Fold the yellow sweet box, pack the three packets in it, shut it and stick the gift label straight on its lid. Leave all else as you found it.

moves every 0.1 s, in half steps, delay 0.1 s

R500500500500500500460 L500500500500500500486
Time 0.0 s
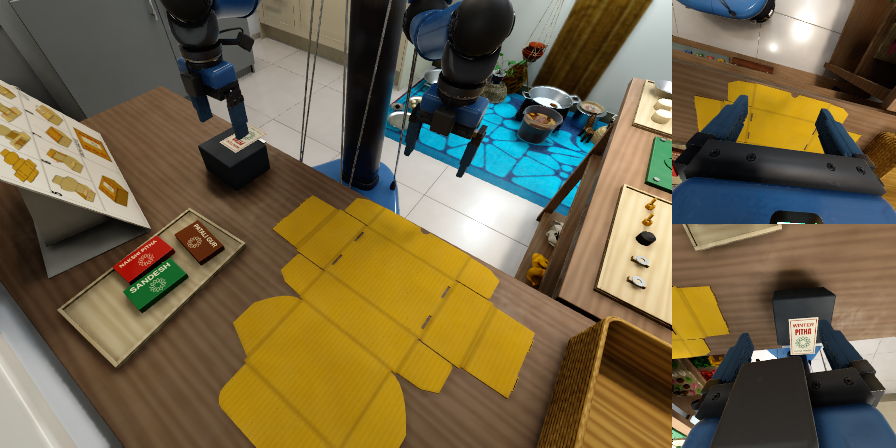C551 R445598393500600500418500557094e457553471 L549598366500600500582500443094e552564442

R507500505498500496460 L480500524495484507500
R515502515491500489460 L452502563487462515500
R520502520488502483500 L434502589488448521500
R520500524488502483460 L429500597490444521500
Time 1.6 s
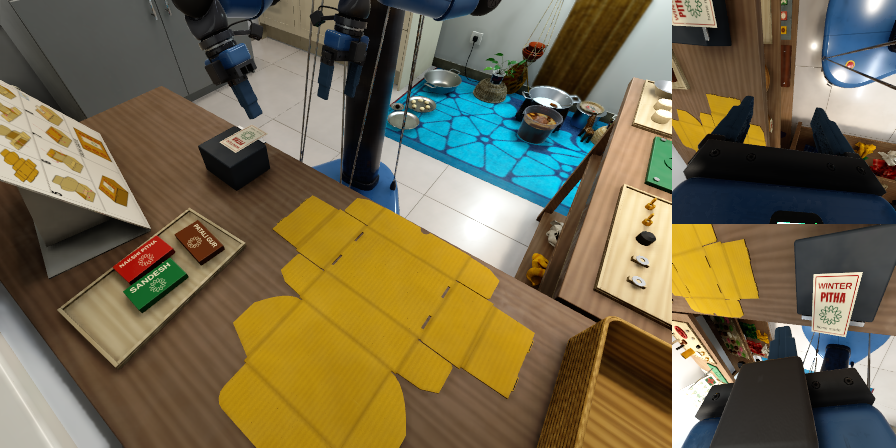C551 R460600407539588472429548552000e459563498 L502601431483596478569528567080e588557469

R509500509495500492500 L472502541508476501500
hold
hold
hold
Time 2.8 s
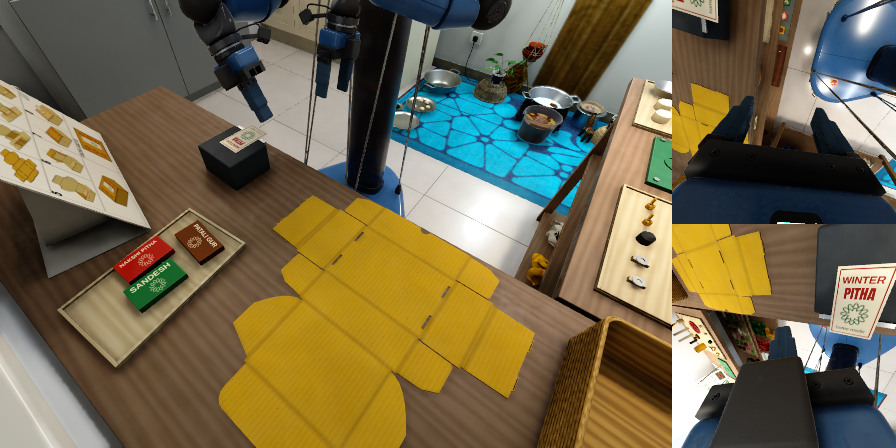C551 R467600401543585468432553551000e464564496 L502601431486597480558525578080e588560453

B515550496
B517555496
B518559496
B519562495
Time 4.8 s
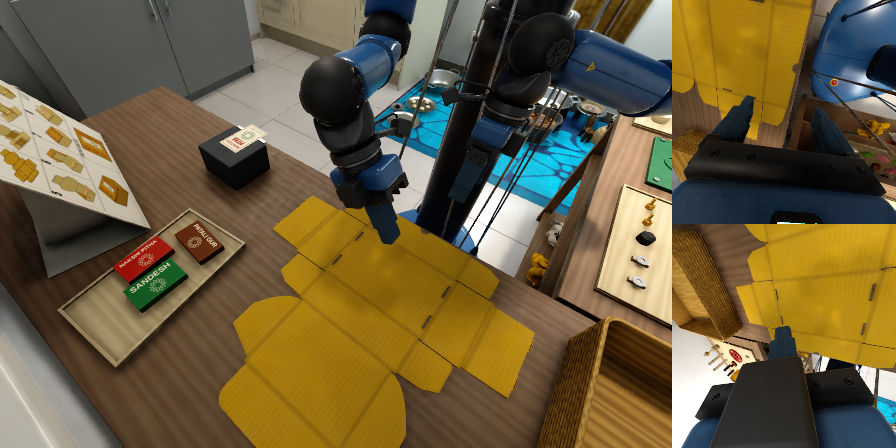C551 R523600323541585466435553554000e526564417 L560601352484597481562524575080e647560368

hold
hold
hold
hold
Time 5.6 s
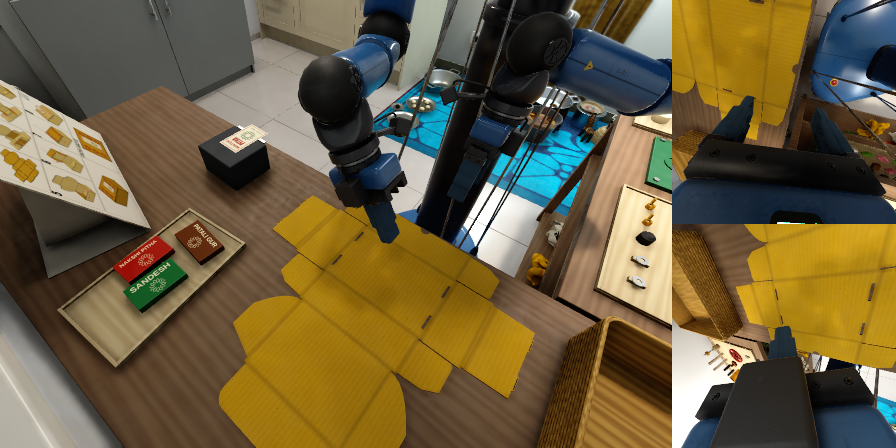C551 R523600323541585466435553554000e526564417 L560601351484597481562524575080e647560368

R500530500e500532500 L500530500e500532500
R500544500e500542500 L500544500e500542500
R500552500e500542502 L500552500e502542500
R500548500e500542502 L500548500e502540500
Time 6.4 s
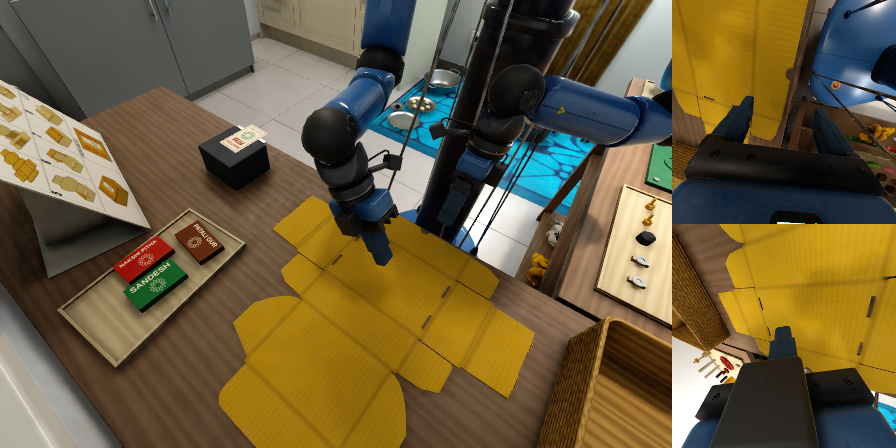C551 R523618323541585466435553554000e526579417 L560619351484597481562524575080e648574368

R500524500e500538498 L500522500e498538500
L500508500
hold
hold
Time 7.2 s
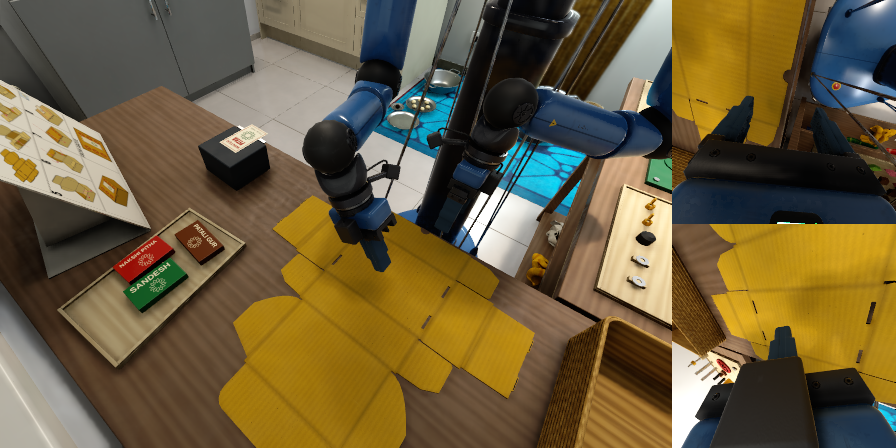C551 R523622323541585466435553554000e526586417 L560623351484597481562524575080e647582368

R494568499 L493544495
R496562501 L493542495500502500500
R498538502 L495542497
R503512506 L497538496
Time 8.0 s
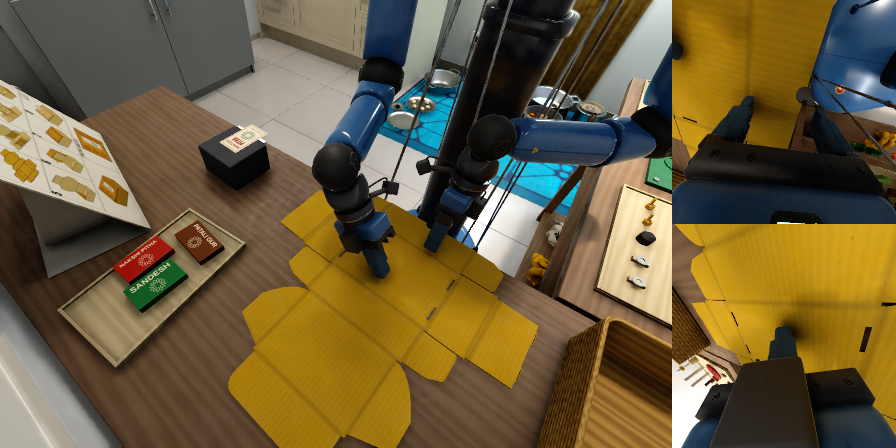C551 R526635329540584465435554554000e528587424 L558637349484597482563524574080e646582368

L485486482503500504500
L490476485505502505500
L488464486508502511500
L485456484510504515500
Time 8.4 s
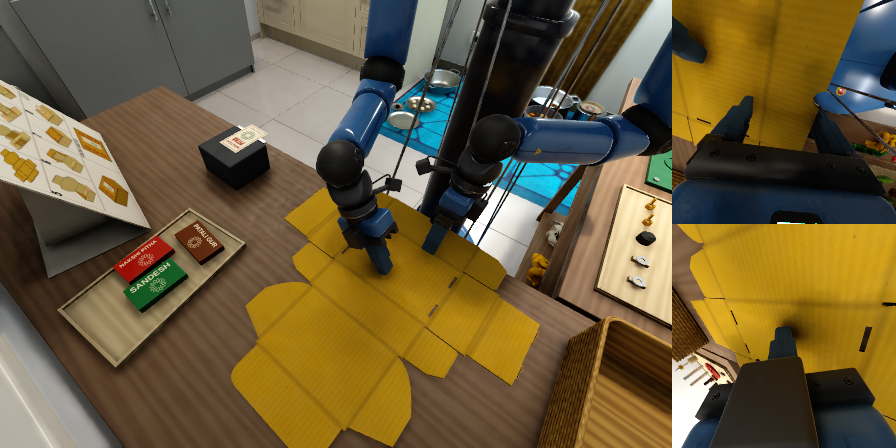C551 R527635329540584464435554554000e529587426 L556634347482597485563523574082e644582371

L481454481510504515500
L476454475508504515500
L471458470511502517500
L471466466510502515500
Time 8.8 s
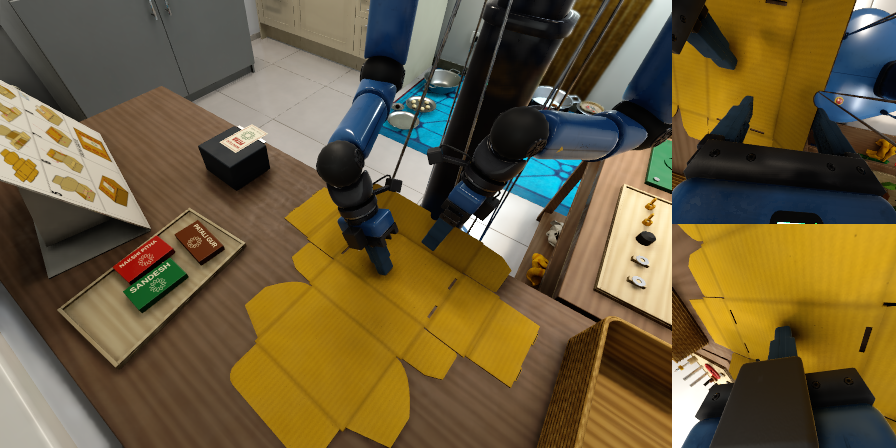C551 R527636329540584464435554554000e529587426 L552624343472596494563523574081e642583375

L470476464506502511500
L473490466503502508500
L478508475
L485524484
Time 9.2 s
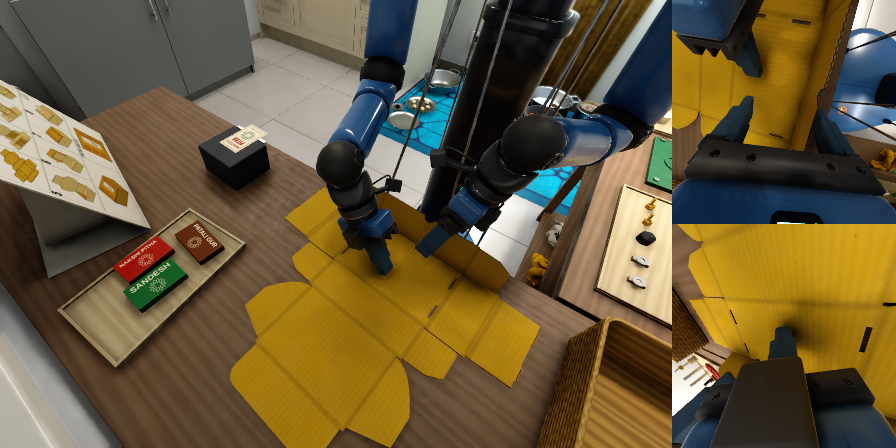C551 R527636329540584465435554554000e529587426 L546621336465594500563524574080e634585376

L493538491502498498500
L497548496503498495460
L505540505507500493460
L510526513513500490460
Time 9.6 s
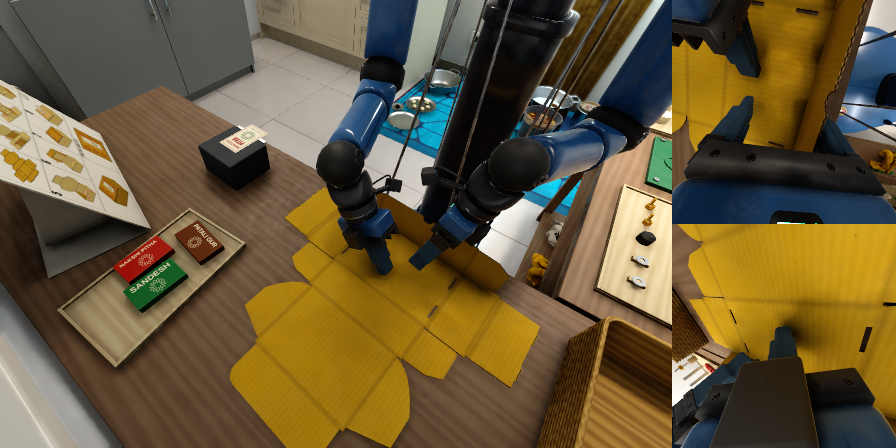C551 R527636329540584465435554554000e529587426 L546629335468595502563520575080e632585375

L513514516514500488500
L515506516514500488500
L515504518514500488460
L515504518514500488460
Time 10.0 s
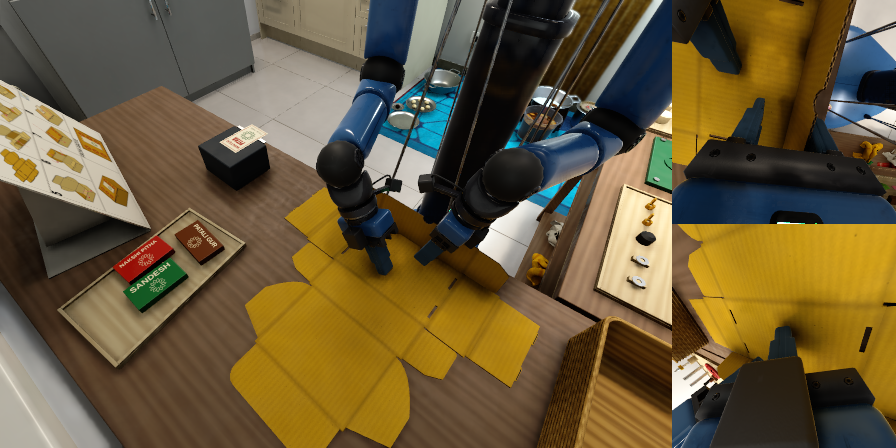C551 R527636329540584465435554554000e529587426 L549632339476596512564507576045e630586374

L512502514509500493460
L510500511
hold
L502500502
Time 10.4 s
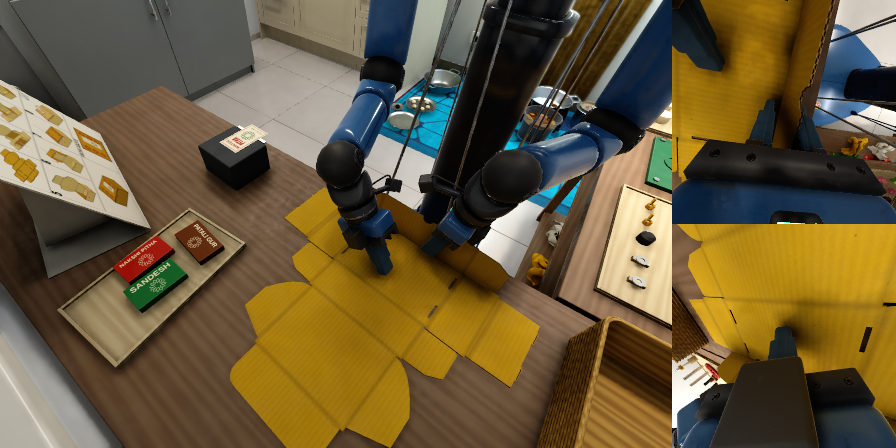C551 R527636329540584465435554554000e529587426 L551632342480597516564500576020e630586374

hold
hold
hold
hold
R490464514
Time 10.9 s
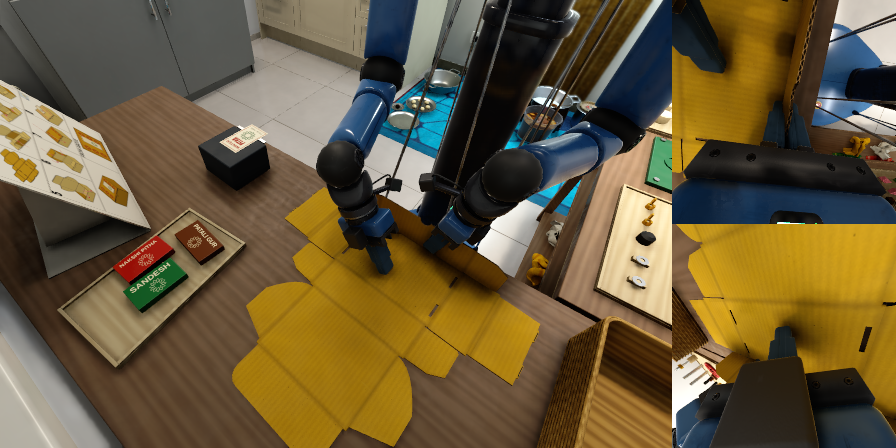C551 R527636330541584465435554554000e529587426 L551632342480597516565501576007e630586374

R475420524 L503494504500496500500
R459402520 L502464514493496505500
R446406518 L502430526484496513500
R431416514 L502414530480498515500
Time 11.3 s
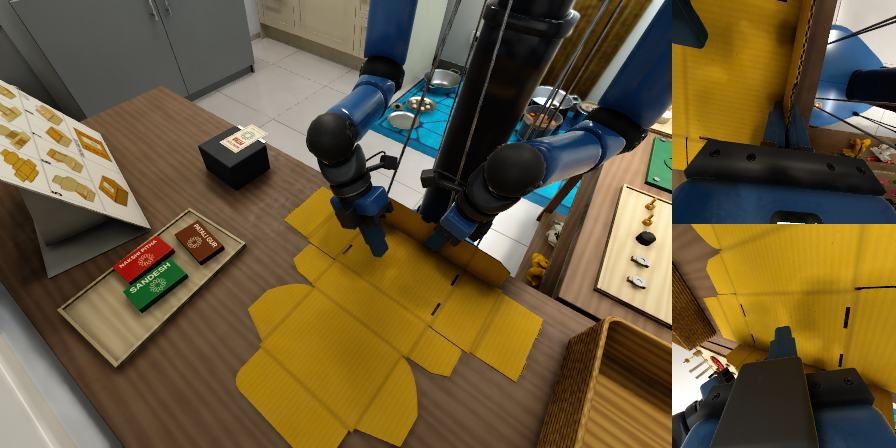C551 R522622333541585466435553555000e529587426 L551629343477597513564504577007e632585375

R419426510 L502412530480498517500
R412446505499500492500 L502412530480498517500
R410472503496500484540 L500420528482498517500
R407500500494500473540 L499450518489500510500
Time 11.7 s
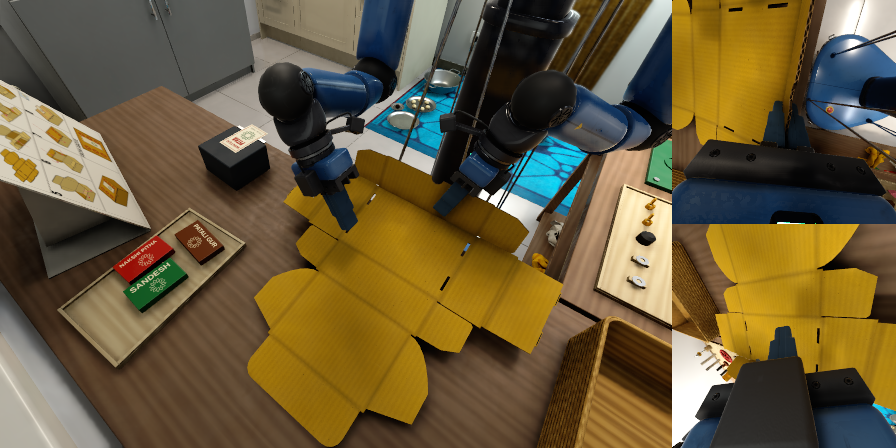C551 R503606335544583465438556554000e519585416 L552607350464593495560527576007e645582373

R407522498490502463540 L499484506
R408532495490502459540 L498498500500500500500
R412534495490502461540
R428538494491502467540
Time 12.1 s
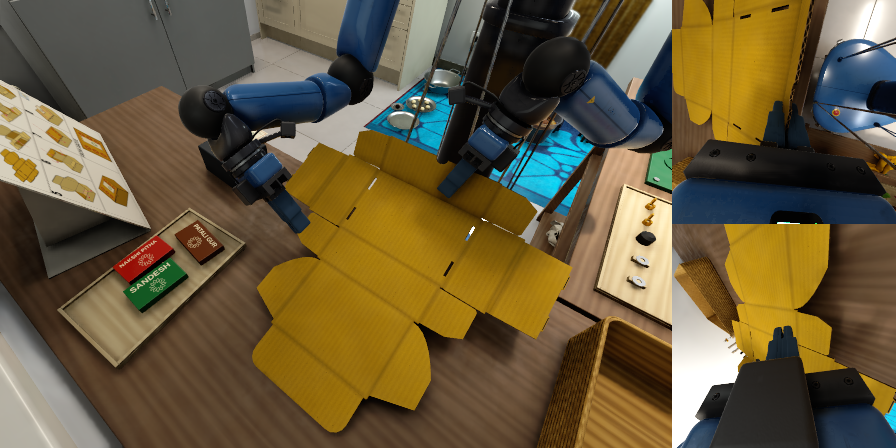C551 R485610335562567460454573550009e508581411 L552603352461592492559531575007e646582372

R446542492494502475531
R464548487495502481500
R489558477498502488500
R517564463
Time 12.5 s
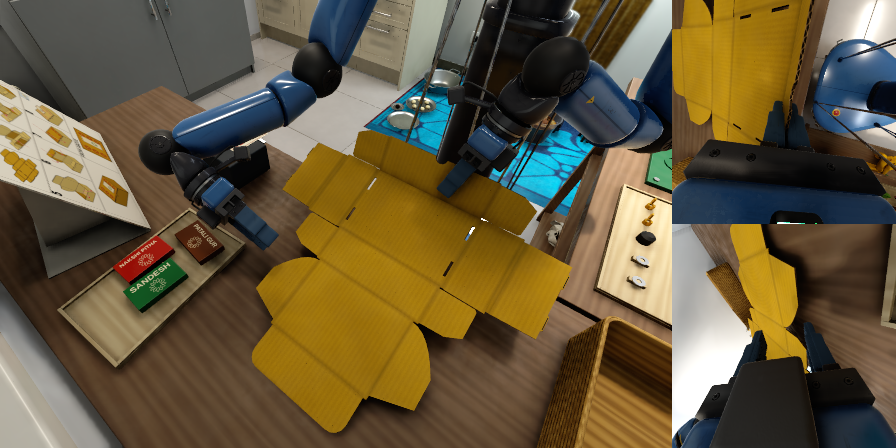C551 R472619333575550456471584546054e492573404 L552603352461592492559531575007e646582372

R547546447
R560520444500500502460
R542500467500500502460 L502500500
R515490490500500502460
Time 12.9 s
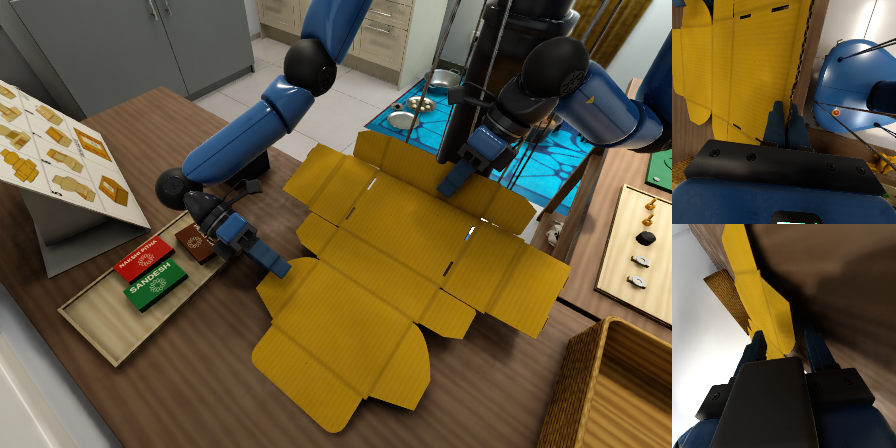C551 R481629322576548456473585546054e493571397 L552603352461592492559531575007e646582372

R502492500500500500460
R500496502500500500465
hold
hold
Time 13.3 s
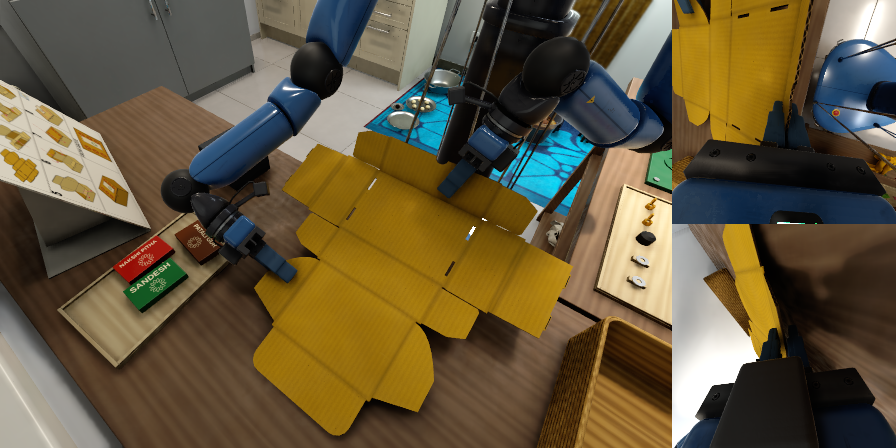C551 R482627321575549456472584546007e494571398 L552603352461592492558531575007e646582372

R500500500500500500500
R498500500
hold
hold
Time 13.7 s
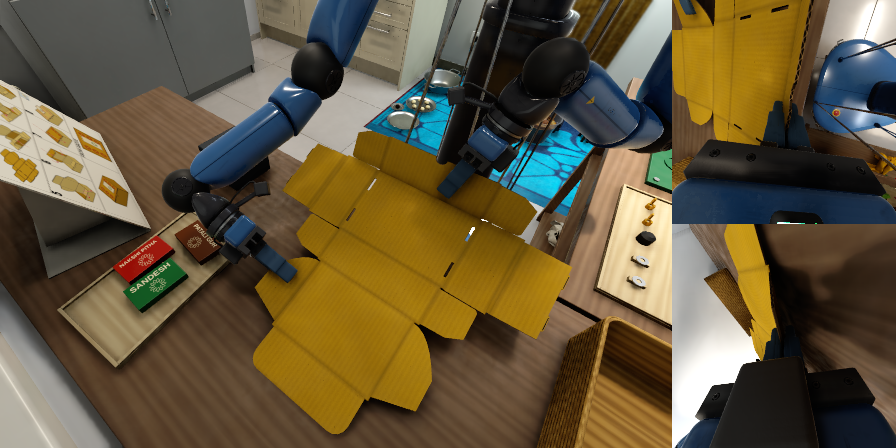C551 R482627321575548455473585546007e493571398 L552603352461592492558531575007e646582372

R493484481476500514500 L500522488505500495500
R491466465449500526500 L500546472511500492500
R495456464440500531500 L499554466511500490500
R502450473436498534500 L499554466509500491500
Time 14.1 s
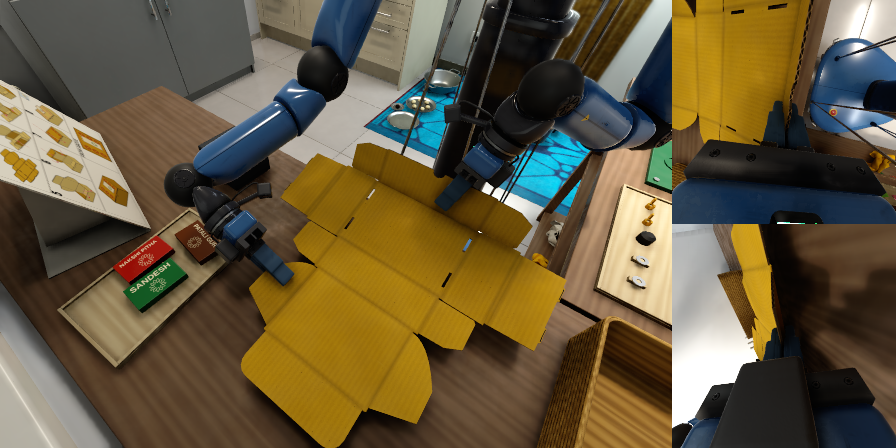C551 R481622316569545444462589525007e496574400 L551610348464593498559525576007e644582375

R514446484429496537500 L496560462507500491500
R525446494423492540500 L496566458507500493500
R533456507429486537500 L496564458505498495500
R541470516436482530500 L494558462504498497500
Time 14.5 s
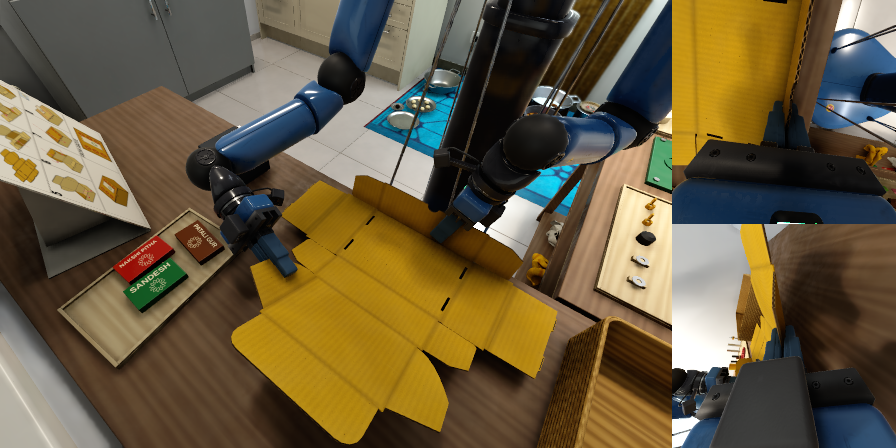C551 R483611313560528425438575478007e505580409 L551624340471595505562515577007e637584377

R542480526443478523500 L494544471504498497500
R542484534450476518500 L495530479502498498500
R540486539459474512500 L494514487502498498500
R541490542465472509500 L497508494503498495500
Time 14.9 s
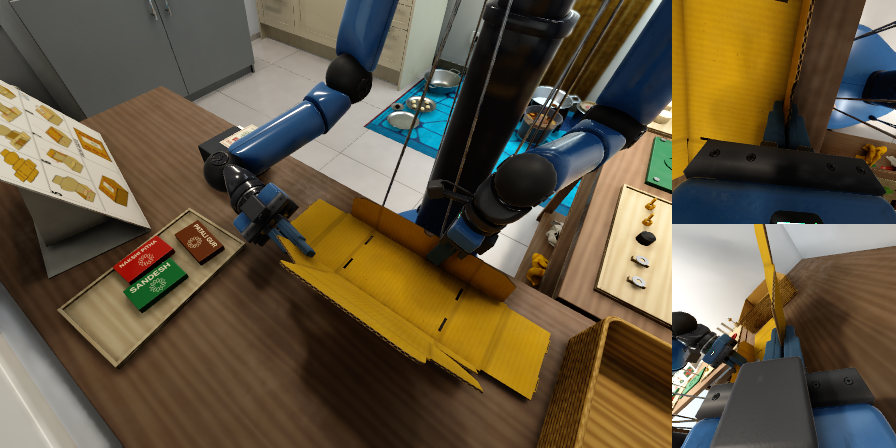C551 R491606319568508427432546442007e510582413 L551632334473596508562511578007e632585376

R539496543471470508500
R539502543477472506500
R539506543481482509500 L497508496500500500500
R539510543483490511500
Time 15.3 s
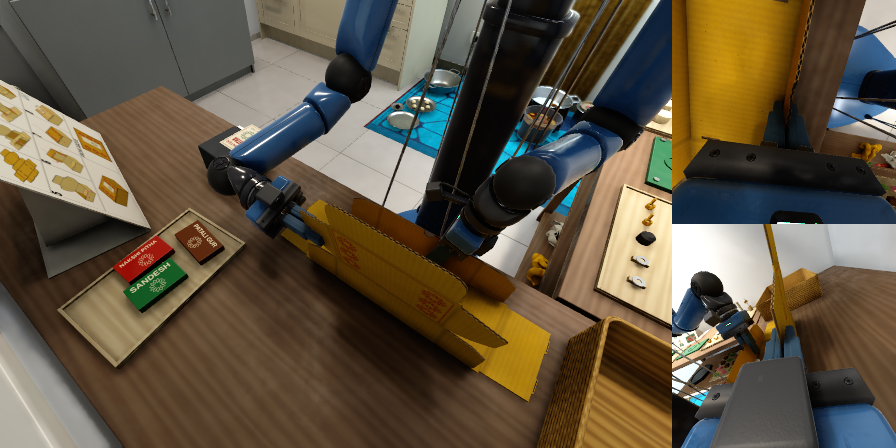C551 R498605328579500439441524423007e509582413 L551632334474596510562508578007e630585376

R541520542485494510500
R536526539487496510500
R524522523 L497508494502498498500
R506512501505496495500 L495508495505498495500
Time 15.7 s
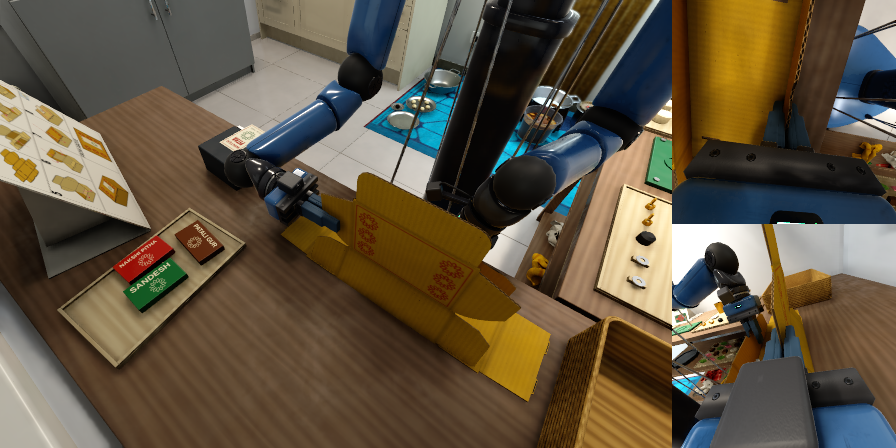C551 R505607336580500440440507420007e516585419 L551632334474596510562508578007e629585375

R489498477513496490500 L495508495507498493500
R474488459520496485540 L495510495507500493500
R466488448526506482540 L497510494505500495500
R463494445532518481540
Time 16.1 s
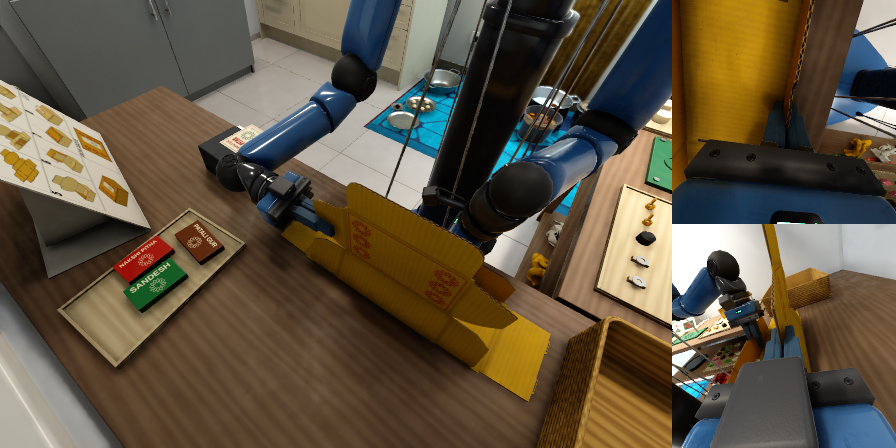C551 R500605331581499441442519421007e512584416 L551632334479597516562501578007e626586373

R461502445538524482540 L497510496500500498500
R456510448542522484538
R444520462536502499500
R431524484529478520500 L498510498500498500500
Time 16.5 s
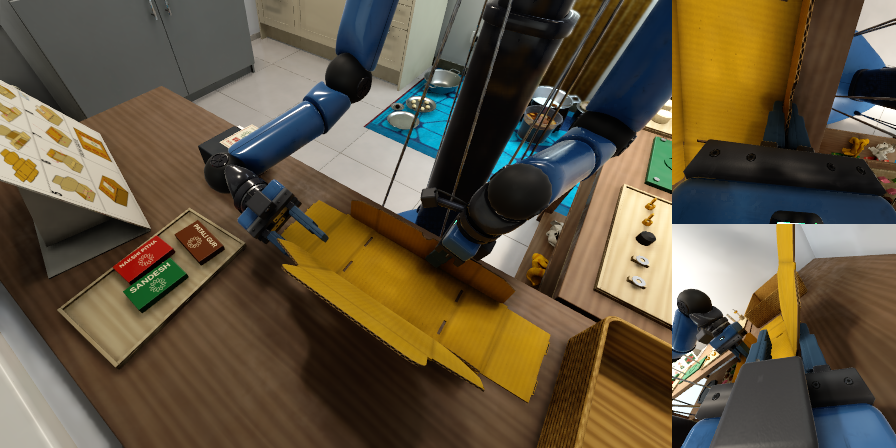C551 R492606320571509431435545439046e509582412 L550632334480597516562500578007e625586372

R418520508521470545500
R420518522513474561500
R450510520506484544500 L500510500
hold
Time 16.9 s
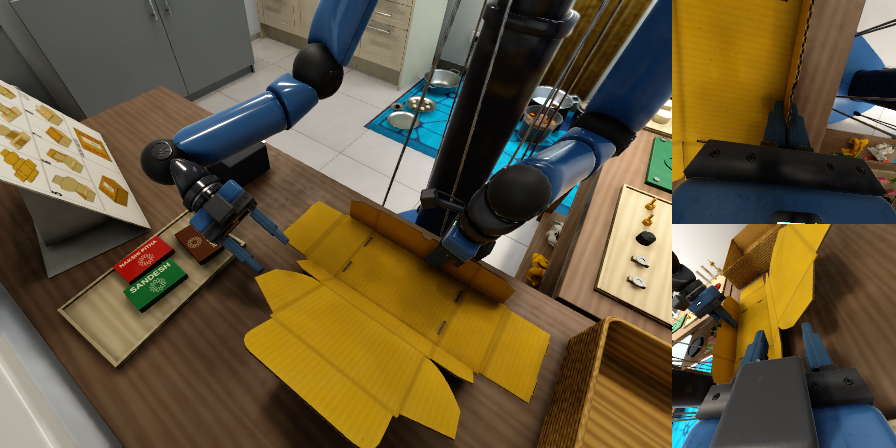C551 R475610322574542448434531432050e494573402 L550632333480597516562500579007e625586372

hold
hold
hold
hold
